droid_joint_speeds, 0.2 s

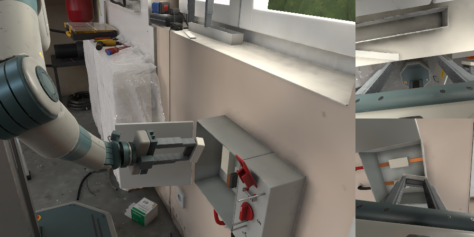R joints -6 74 -62 116 -75 -61 61, 451 -443 915, 98 4 -17, 17 -30 94, 49. L joints 97 0 -81 67 93 -101 68, 655 -85 1223, 0 0 -100, 0 -100 0, 128. Torso joints 842. Camera 135 -1107 1369, 35 83 -43, 92 -39 1

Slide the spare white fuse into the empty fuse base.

[0.16, -0.31, -0.17, -0.79, -1.01, 0.02, 0.19, 0.69, 0.01, 0.00, 0.00, -0.01, 0.00, -0.01, 0.00, 0.00, -0.005]
